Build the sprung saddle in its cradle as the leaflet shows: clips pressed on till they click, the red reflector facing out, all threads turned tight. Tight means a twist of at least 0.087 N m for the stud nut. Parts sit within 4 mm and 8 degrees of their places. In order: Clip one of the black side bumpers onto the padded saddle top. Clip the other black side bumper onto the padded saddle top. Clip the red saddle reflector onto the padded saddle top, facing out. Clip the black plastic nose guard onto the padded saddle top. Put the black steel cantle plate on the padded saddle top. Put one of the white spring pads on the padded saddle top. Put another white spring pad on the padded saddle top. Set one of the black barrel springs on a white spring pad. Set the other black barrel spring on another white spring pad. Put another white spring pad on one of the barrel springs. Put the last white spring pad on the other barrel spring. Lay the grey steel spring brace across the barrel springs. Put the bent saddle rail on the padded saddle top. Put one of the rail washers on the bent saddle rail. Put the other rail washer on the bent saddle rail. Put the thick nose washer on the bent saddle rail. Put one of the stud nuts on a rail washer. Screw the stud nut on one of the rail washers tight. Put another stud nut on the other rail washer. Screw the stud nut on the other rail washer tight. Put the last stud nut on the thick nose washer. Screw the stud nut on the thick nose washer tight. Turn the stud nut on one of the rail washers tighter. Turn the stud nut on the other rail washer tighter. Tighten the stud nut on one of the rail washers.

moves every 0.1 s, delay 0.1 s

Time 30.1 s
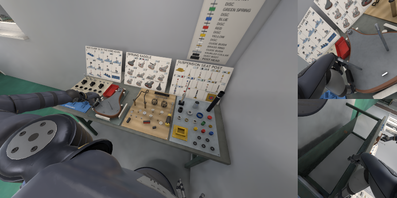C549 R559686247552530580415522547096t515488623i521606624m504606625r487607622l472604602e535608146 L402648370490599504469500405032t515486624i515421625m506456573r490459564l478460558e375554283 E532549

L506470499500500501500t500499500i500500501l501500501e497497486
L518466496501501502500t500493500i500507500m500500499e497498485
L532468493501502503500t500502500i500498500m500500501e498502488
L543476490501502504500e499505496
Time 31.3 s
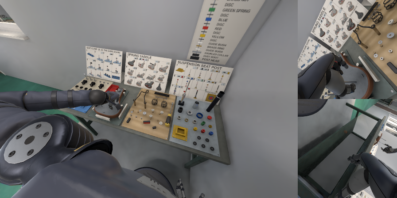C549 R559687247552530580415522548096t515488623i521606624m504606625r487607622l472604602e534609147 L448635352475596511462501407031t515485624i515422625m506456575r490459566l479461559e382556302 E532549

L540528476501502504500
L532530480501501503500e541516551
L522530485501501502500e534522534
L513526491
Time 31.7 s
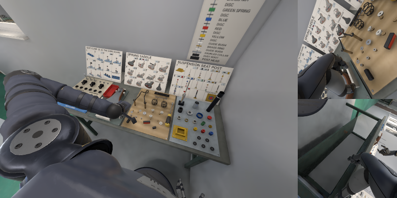C549 R559687247552530580415522548096t515488623i521606624m504606625r487607622l472604602e534609147 L463646343470594513460500408031t515485624i515422625m506456575r490459566l479461559e398562324 E532549

L506520496500501501500
L502511498
hold
hold
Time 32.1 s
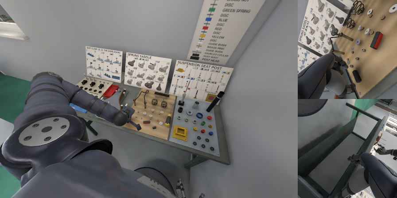C549 R559687247552530580415522547096t515488623i521606624m504606625r487607622l472604602e534609147 L465654341469594514459500409031t515485624i515422625m506456575r490459566l479461559e403565327 E532549

hold
hold
L499505501
L499510501500499500500
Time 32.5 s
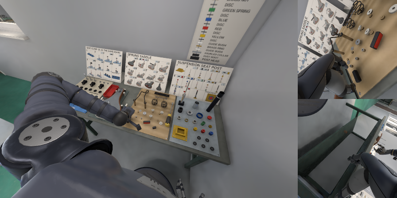C549 R559687247552530580415522548096t515488623i521606624m504606625r487607622l472604602e534609147 L465654341469594514459500409031t515485624i515422625m506456575r490459566l479461559e403565327 E532549

L499514500
L499514500
L500512500
L500508500
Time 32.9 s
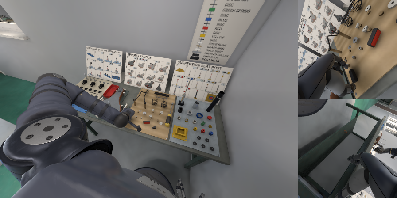C549 R559687247552530580415522548096t515488623i521606624m504606625r487607622l472604602e534609147 L465659341469594514460500408031t515485624i515422625m506456575r490459566l479461559e405567328 E532549

hold
L500501500
Lt500495500i500504500
Li500505500
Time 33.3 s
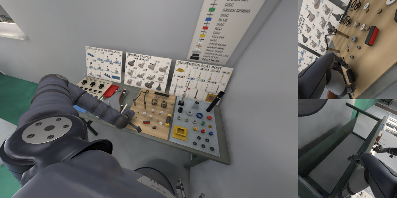C549 R559687247552530580415522548096t515488623i521606624m504606625r487607622l472604602e534609147 L465661341469594514460500408031t515485624i515422625m506456575r490459566l479461559e406568329 E532549

Lt500495500
Lt500496500i500504500
Li500504500
Lt500502500i500501500
Lt500488498i501513498m500500498r500500499l500500499
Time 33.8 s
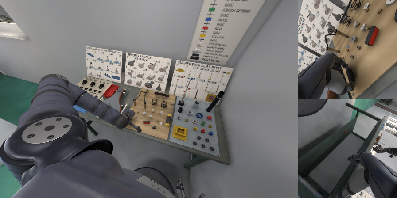C549 R559687247552530580415522548096t515488623i521606624m504606625r487607622l472604602e534609147 L465661341469594514460500408024t515480624i515427625m506456574r490459566l479461559e406568329 E532549

Lt502473493i503526493m500500497r500500497l500500497
Lt504462486i505535486m500500497
Lm500500497r500500497
Lt504462486i506536485m500500497r500500497l501499498
Lt504463486m500500497l501499498
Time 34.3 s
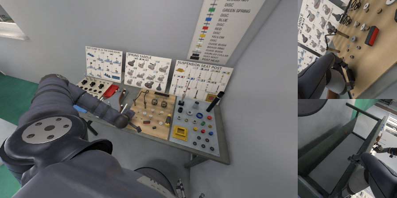C549 R559687247552530580415522548096t515488623i521606624m504606625r487607622l472604602e534609147 L465661341469594514460500408019t515477624i516429625m506456571r490459563l479461557e406568329 E532549

Lm500500497r500500497l500499498
L500499500m500500497r500500497l500500498
L500496500
L500492500m500500497r500499497l500499498
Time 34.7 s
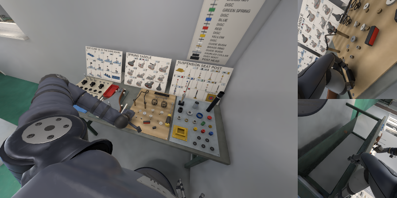C549 R559687247552530580415522548096t515488623i521606624m504606625r487607622l472604602e534609147 L465661341469594513460500408019t515477624i514429625m506456567r490459559l479460554e405568329 E532549

L498488501
L495484503500499500500
L489481508500498500500m500499498r499499499l500499499
L482480513500497500500
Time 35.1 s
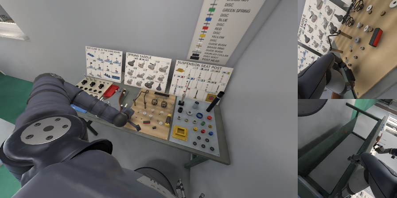C549 R559687247552530580415522548096t515488623i521606624m504606625r487607622l472604602e534609147 L463655342468594513461500408019t515477624i514429625m506456564r490458557l478459552e400564325 E532549

L474480518500496500500
L469480521500496500500
L470484521500496500500
L474488518500497500500
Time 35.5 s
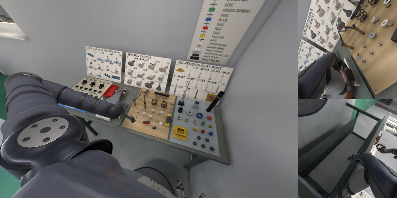C549 R559687247552530580415522547096t515488623i521606624m504606625r487607622l472604602e534609147 L454647349468594512465500406020t515477624i514429625m506455563r490458556l478458551e392559317 E532549

L480493514500498500500
L486496511
L492499506501499500500
hold
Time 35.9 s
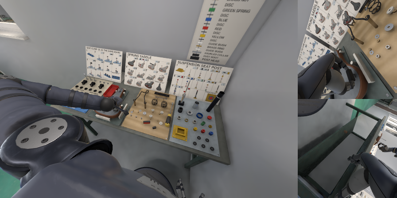C549 R559687247552530580415522548096t515488623i521606624m504606625r487607622l472604602e534609147 L445644356468594510468500405020t515477624i514429625m506455563r490458556l478458551e386555309 E532549

hold
hold
hold
L500504499499501500500
L501509499498502499500t503463485r500499499
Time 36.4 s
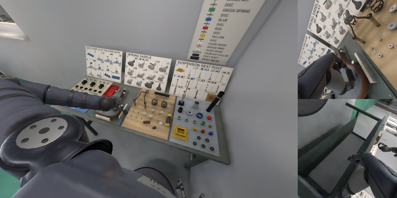C549 R559687247552530580415522548096t515488623i521606624m504606625r487607622l472604602e534609147 L444644356468594511469500405020t515477624i514429625m506455563r490458556l478458551e386555308 E532549

L501510500
L500508500
L500507500
L500507500
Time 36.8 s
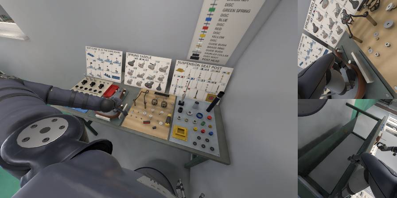C549 R559687247552530580415522548096t515488623i521606624m504606625r487607622l472604602e534609147 L444648356469594510467499405020t515477624i514429625m506455563r490457556l478458551e387556310 E532549

L500507500
L500507500
L500509499
L499511500
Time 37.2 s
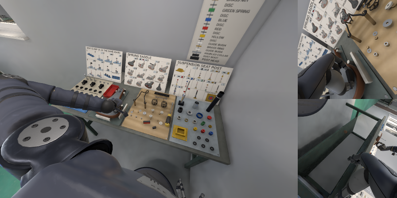C549 R559687248552530580415522548096t515488623i521606624m504606625r487607622l472604602e534609148 L444650357469594511467500405020t512477624i514429625m506455563r490457556l478458551e387557312 E532549

L499511500
hold
hold
L498504499
L498501499t506471492i505528491
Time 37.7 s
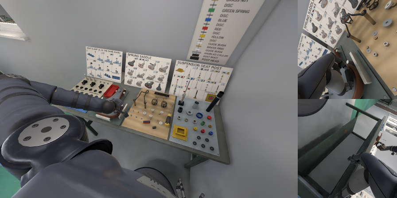C549 R559687248552530580415522548096t515488623i521606624m504606625r487607622l472604602e534609148 L444651357469594511468500405020t511477623i514430625m506455563r490457556l478458551e388557313 E532549

L499501500t502490498i502510498
L499501499t499501500i500499500
Lt499502500i499498500
Lt499503500i499497500
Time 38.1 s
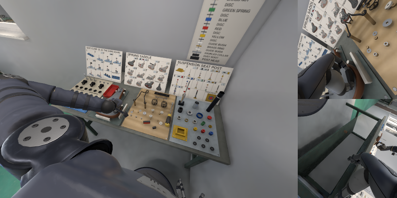C549 R559687247552530580415522548096t515488623i521606624m504606625r487607622l472604602e534609147 L444650356469594510467500405022t512479624i515428625m506455563r490457556l478458551e387557311 E532549

Lt500504500i500497500
Lt502507500i501493500m500501505r500502504l501502503
Lt503506500i501492500m500502507r500501504l500501503
Lt503503500i502492500m500501509r500502507l501502505
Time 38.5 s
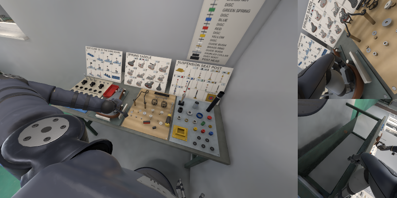C549 R559687247552530580415522548096t515488623i521606624m504606625r487607622l472604602e534609147 L444651356469594510467499405028t511483624i514424625m506456564r490458556l478458552e387557311 E532549

Li501494500m500500506l500501502
L500499501i500501500m500499504r500500504l500500502
L500494500i500504500r500500502l500500502
L501488500500501500500t501506500i500498500m500500502r500500502
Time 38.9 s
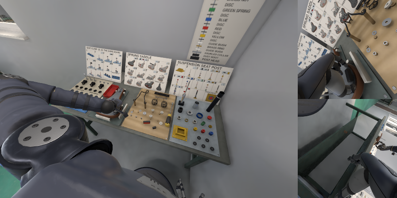C549 R559687247552530580415522547096t515488623i521606624m504606625r487607622l472604602e534609147 L444650356469594510467499405034t514486624i515417625m506456573r490459563l478460556e387556311 E532549

L506484498499503500500r500500502
L513484495498506499500r500500502l500500501
L525489491497513497500l500500501
L535496487495520496500
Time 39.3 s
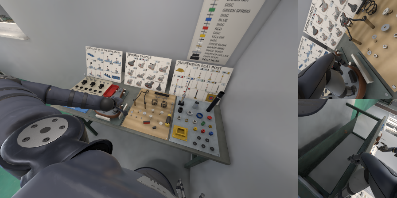C549 R559687247552530580415522548096t515488623i521606624m504606625r487607622l472604602e534609147 L448644354470595510461498408041t515491624i515414625m506457574r490459566l478460558e386555309 E532549

L539501486494525496500
L540504486494527495500l501501501
L538505486494527494500
L536504487493527494500
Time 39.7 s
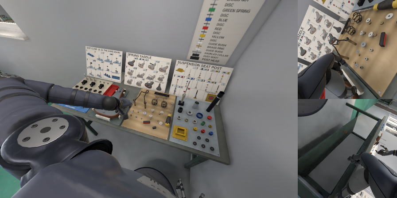C549 R559687247552530580415522548096t515488623i521606624m504606625r487607622l472604602e534609147 L463644349479597511434494425041t515492624i515414625m506457575r490459566l478460559e388556312 E532549

L535505488493528495500
L537506488493528494500e515504520
L538508488493527494500e521503525
L537508488494526495500e526501528
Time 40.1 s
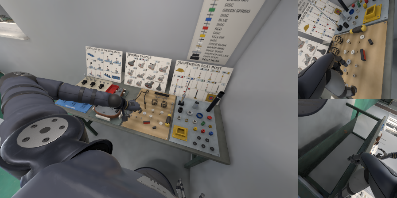C549 R559687247552530580415522547096t515488623i521606624m504606625r487607622l472604602e534609147 L481647343492599507407495464042t515492624i515414625m506457575r490459566l479461559e395558321 E532549

L534509488495522496500
L530509490496518496500
L522510492497513497500
L514509495498508498500
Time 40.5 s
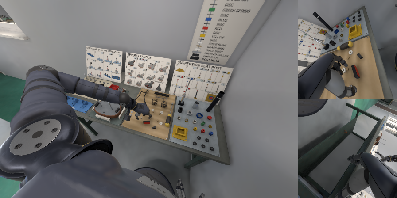C549 R559687247552530580415522547096t515488623i521606624m504606625r487607622l472604602e534609147 L495651338499600501400499494041t515492624i515414625m506457575r490459566l479461559e407559331 E532549

L507506498
L502502499
hold
hold
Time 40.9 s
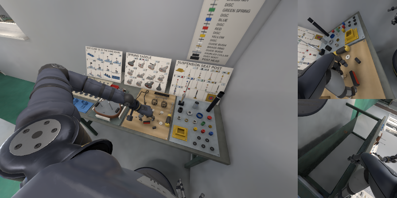C549 R559687247552530580415522548096t515488623i521606624m504606625r487607622l472604602e534609147 L498653337500600500400500499041t515492624i515414625m506457575r490459566l479461559e409560333 E532549

hold
L499505500
L499510500
L499514500
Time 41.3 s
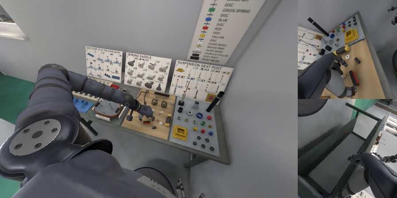C549 R559687247552530580415522548096t515488623i521606624m504606625r487607622l472604602e534609147 L498654337500600500400500498041t515492624i515414625m506457575r490459566l479461559e409560333 E532549

L500514501
L500511501
L500507500
hold
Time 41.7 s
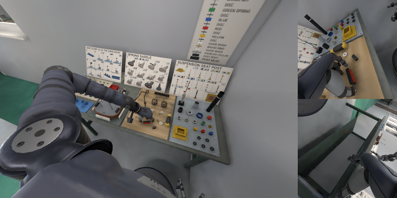C549 R559687247552530580415522548096t515488623i521606624m504606625r487607622l472604602e534609147 L498660337500600499400500498041t515492624i515414625m506457575r490459566l479461559e411563334 E532549

L500501500
hold
Lt500494500i500506500
hold
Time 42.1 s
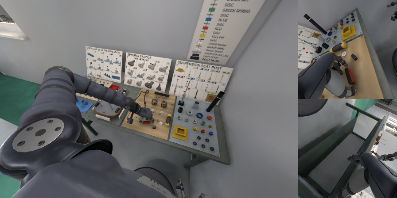C549 R559687247552530580415522547096t515488623i521606624m504606625r487607622l472604602e534609147 L498661337500600500400500498040t515491624i515415625m506457575r490459566l479461559e411563334 E532549

hold
Lt500496500i500505500
Li500505500
Lt500497500
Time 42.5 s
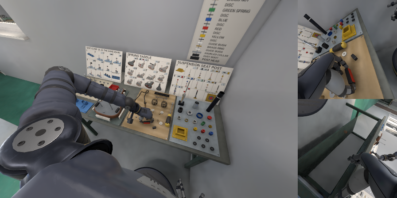C549 R559687247552530580415522548096t515488623i521606624m504606625r487607622l472604602e534609147 L498661337500600500400500498031t515485624i515422625m506457575r490459566l479461559e412563334 E532549

Lt500500501i500501500
Lt501490499i501510499m500500498r500500498l500500499
Lt502479497i502520497m500500497r500500497l500500497
Lt502472494i503526494l501500497
Lm500500497r500500497
Lt502471493i503527492m500500497r500500497l501499498
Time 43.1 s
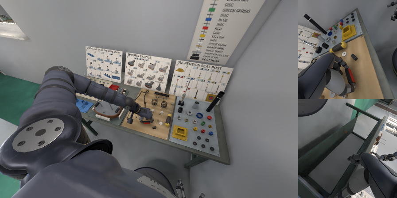C549 R559687247552530580415522548096t515488623i521606624m504606625r487607622l472604602e534609147 L498660337500600500400500498028t515483624i516424625m506456571r490460563l479461557e411563334 E532549

Lm500500497l501500498
Lm500500497r500500497l500500498
Lm500500497l500500498
L500498500
L500493500m500500497r500499497l500499498
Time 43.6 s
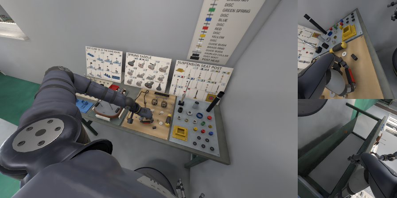C549 R559687247552530580415522548096t515488623i521606624m504606625r487607622l472604602e534609147 L498660337500600500400500498028t515483624i516425625m506456567r490460560l479460554e411563334 E532549

L500487500
L499480499500501500500
L496471499500502500500t503471493m500499498r500499498l500499499
L493463499500502500500
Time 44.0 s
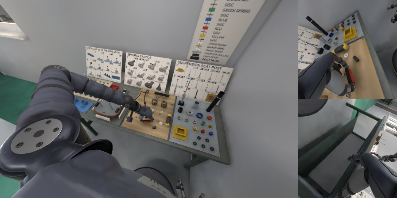C549 R559687247552530580415522548096t515488623i521606624m504606625r487607622l472604602e534609147 L497654337500600500400500499028t515483624i516425625m506456565r490459557l479460552e407559332 E532549

L486457499500502500500
L479454497500503500500i502527493r499499499l500499499
L471455497500504500500
L465458497499505500500
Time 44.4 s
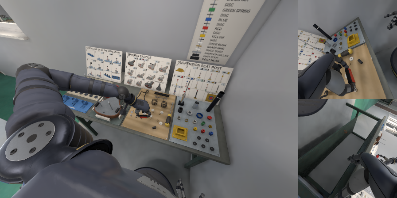C549 R559687247552530580415522548096t515488623i521606624m504606625r487607622l472604602e534609147 L490635336501600500400500503028t515483624i516425625m506455563r490458556l478458551e393554319 E532549

L460463498499505500500
L456468499499505501500
L452474502499505501500e477511455
L449480505499505501500
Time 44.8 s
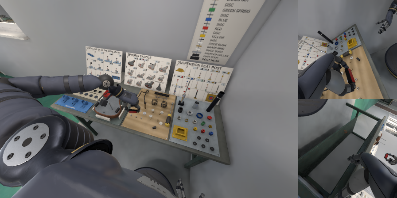C549 R559687247552530580415522548096t515488623i521606624m504606625r487607622l472604602e534609147 L473620335501600500401501510028t515483624i516425625m506455563r490457556l478458551e381557299 E532549

L447486508499505500500
L446492511499505501500
L447499515499505501500
L448505518499504501500e497505488
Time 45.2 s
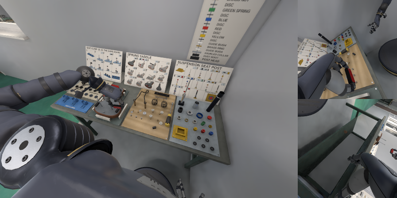C549 R559687247552530580415522547096t515488623i521606624m504606625r487607622l472604602e534609147 L450614339501600500402501518028t515483624i516425625m506455563r490457556l478458551e376560287 E532549

L449513520500504501500e500505497
L452521520500504501500e501502503
L457529519499504501500
L464537518499504501500
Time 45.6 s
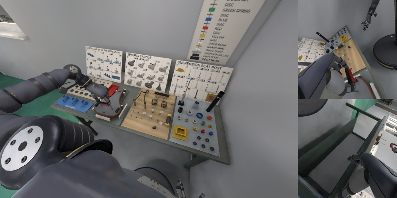C549 R559687247552530580415522548096t515488623i521606624m504606625r487607622l472604602e535609147 L430621347501600499403502524028t515483624i516425625m506455563r490457556l478458551e377561287 E532549

L474541514500504501500
L483540509501503501500
L491534505501502501500
L496526502
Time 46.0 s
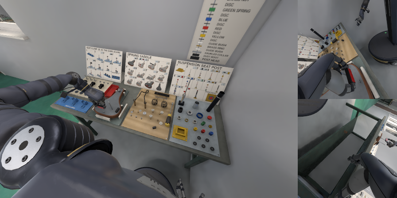C549 R559687247552530580415522547096t515488623i521606624m504606625r487607622l472604602e534609147 L420637352501600499404501529028t515483624i516425625m506455563r490457556l478458551e379559295 E532549

L499516500
L499507499
hold
L500500500
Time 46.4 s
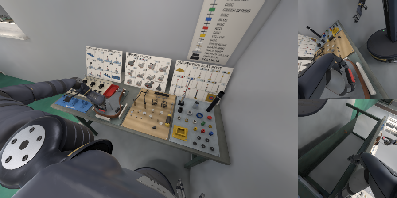C549 R559687247552530580415522547096t515488623i521606624m504606625r487607622l472604602e534609147 L419643353501600499404501529028t515483624i516425625m506455563r490457556l478458551e380559297 E532549

hold
L500501500500501500500e501496504
L500504499500503498500e503494508
L500507499500503498500
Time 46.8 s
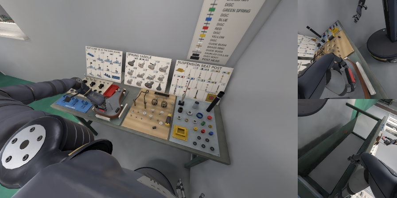C549 R559687247552530580415522548096t515488623i521606624m504606625r487607622l472604602e534609147 L419644353501600499405501530028t515483624i516425625m506455563r490457556l478458551e380558298 E532549

L500508500
L500508500
L500508500
L501508500
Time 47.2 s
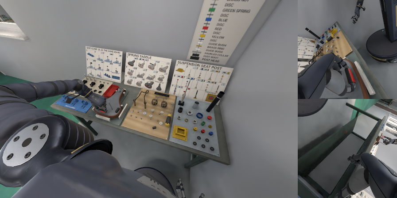C549 R559687247552530580415522548096t515488623i521606624m504606625r487607622l472604602e534609147 L419648352502600499405503532028t515483624i516424625m506455563r490457556l478458551e382557301 E532549

L500508500e503497509
L500508500e503495509
L500511500
L499512500
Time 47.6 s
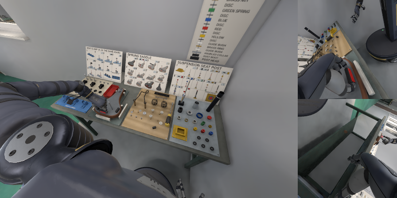C549 R559687248552530580415521548096t515488623i521606624m504606625r487607622l472604602e534609148 L419649353502600499405502532028t516483624i516425625m506455563r490457556l478458551e383556304 E532549

L499510500
L499509500499501500500
hold
hold
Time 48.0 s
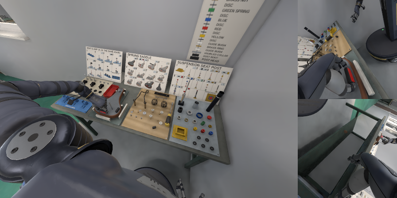C549 R559687248552530580415521548096t515488623i521606624m504606625r487607622l472604602e534609148 L419650353503600499406503533028t516483624i515425625m506455563r490457556l478458551e383556305 E532549

L499504500
L499501500t501478496i502521496
L499501500t500493499i500507499
Lt500501500i500499500
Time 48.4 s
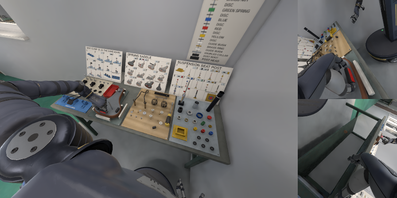C549 R559687248552530580415522548096t515488623i521606624m504606625r487607622l472604602e534609147 L419649353503600499406503533028t516483624i515425625m506455563r490457556l478458551e383556304 E532549

Lt500502500i500498500
L500501500t500503500i500498500
Lt500504500i500497500
Lt499507500i500493500m500501505r500500503l500502504
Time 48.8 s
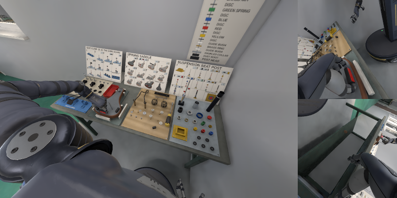C549 R559687247552530580415522548096t515488623i521606624m504606625r487607622l472604602e534609147 L419650353503600499406503533032t516486624i515422625m506455563r490457556l478458551e383556304 E532549

Lt499505500i500494500m500500506r500501503l500501503
Lt499502500m500500507r500502507l501502506
Lm500500506r500501504l501501503
L500499500m500501505r500501503
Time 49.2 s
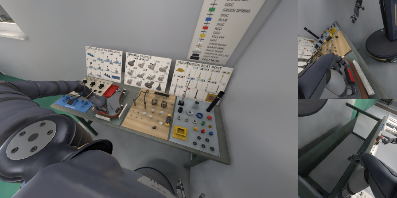C549 R559687247552530580415522547096t515488623i521606624m504606625r487607622l472604602e534609147 L419650352502600499406503533041t515491624i515415625m506456570r490459561l478460555e383556304 E532549

L500494500r500500502l500500502
L501487500t500496500i500504500m500500502r500501504l501501503
L502479499500499500500t500494500i500507500
L505474496500498500500t501493500i501507500m500500499r500500502l501500501
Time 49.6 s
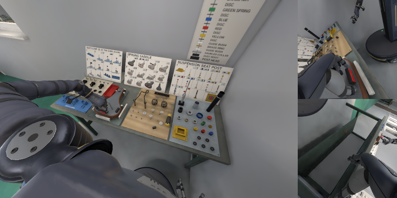C549 R559687247552530580415522548096t515488623i521606624m504606625r487607622l472604602e534609147 L419646352502600499406503533037t515489624i515417625m506457574r490460565l479461558e381556300 E532549

L516474489500496500500t500499500i500502500m499500500l500500501
L528478482500495500500t500497500i500505500
L538487477500493500500t500497500m500500501
L543496476500492500500t500496500
